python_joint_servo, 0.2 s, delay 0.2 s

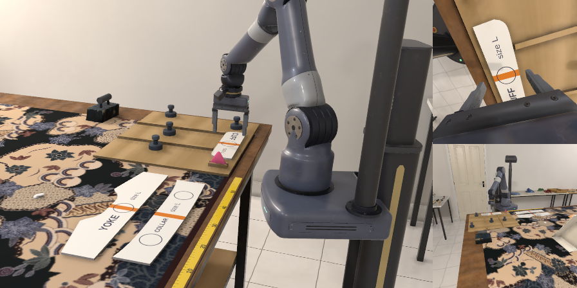R joints 60 29 102 0 49 -135, 249 -333 68, 0 0 -100, 96 -27 0, 90. Torso joints 446. Base. Camera 381 1291 614, -5 -94 -35, -100 4 4
arm.servo_j([1.056, 0.503, 1.784, 0.005, 0.857, -2.352])
arm.gripper.move(0.090)
torso.move(0.446)
base.move(0.000, 0.000, 0.000)

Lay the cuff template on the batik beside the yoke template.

arm.servo_j([1.071, 0.546, 1.771, -0.002, 0.822, -2.364])
